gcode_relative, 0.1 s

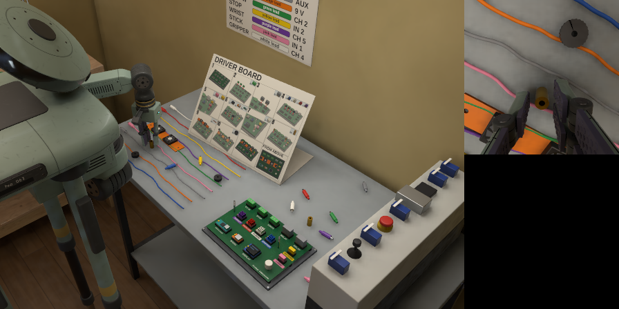R 497 209 34, 0 0 -100, -50 87 0, 25. Base. Camera -127 -913 995, 51 58 -63, 74 -67 0

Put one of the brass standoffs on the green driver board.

G91 G1 X0.0 Y0.0 Z0.0 A0.0 B0.0 C0.0 S0.0
